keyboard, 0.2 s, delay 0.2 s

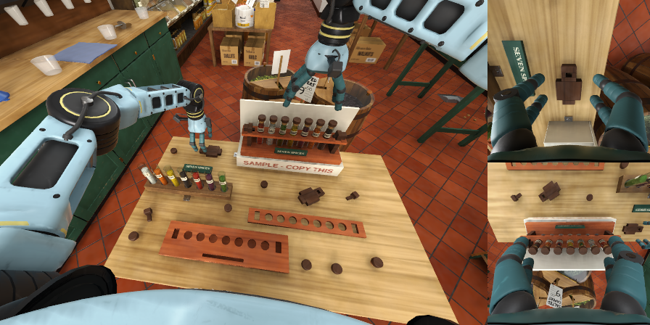R 179 262 408, 0 100 0, -99 0 12, 112, tips 19 -66 131, 19 66 131, -19 66 131, -19 -66 131. L -170 523 511, 0 100 0, 14 0 99, 69, tips 19 43 131, 19 -42 131, -19 -42 131, -19 43 131. Base. Head 7 52. Camera 588, 0 79 61, 100 0 0

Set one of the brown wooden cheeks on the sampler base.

L> f1
